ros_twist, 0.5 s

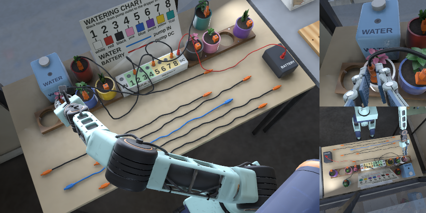R 638 399 169, 68 20 -70, 28 -96 0, 13. Base. Camera 47 269 1200, 36 -18 -92, -45 -89 -1

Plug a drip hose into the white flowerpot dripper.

twist: {linear: {x: 0.001, y: 0.001, z: -0.024}, angular: {x: 0.00, y: 0.00, z: 0.00}}
gripper: {position: 0.007}
cmd_vel: {linear: {x: 0.000, y: 0.000}, angular: {z: 0.000}}
